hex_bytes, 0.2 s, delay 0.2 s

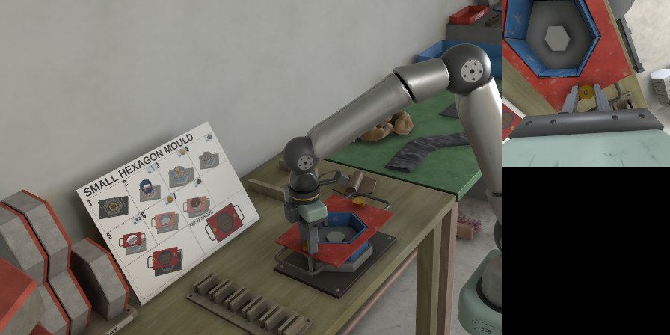R 42 759 1052, 0 100 0, 39 0 -92, 29. Base. Camera 1660, -5 46 88, 99 11 0

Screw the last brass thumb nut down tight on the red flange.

8008008008047FCCBEFFF800800800
